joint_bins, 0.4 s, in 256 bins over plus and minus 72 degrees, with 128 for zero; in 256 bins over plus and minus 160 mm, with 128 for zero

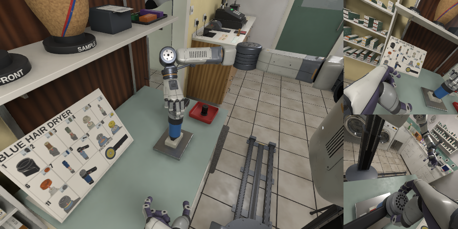R joints 85 19 -87 51 122 -94 -98, 599 -95 207, 0 0 -100, -66 76 0, 60, tips 15 8 124, 24 83 126, 6 83 126, -10 40 66, -21 39 60. L joints -46 70 29 131 65 -19 73, 449 278 233, 30 -81 -50, -94 -35 0, 52, tips 15 -1 124, 15 -92 125, 6 -43 75, -10 -40 66, -22 -39 59. Torso joints 798. Base. Camera 364 458 688, 32 -70 -64, -90 -44 3

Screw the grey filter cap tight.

127 132 129 134 128 135 138 113 132 164 114 127 109 124 128 111 122 128 128 125 129 128 125 128 128 128 128 128 128 128 139 128 128 128 128 128 128 128 128 128 128 128 128 128 128 128 128 128 128 128
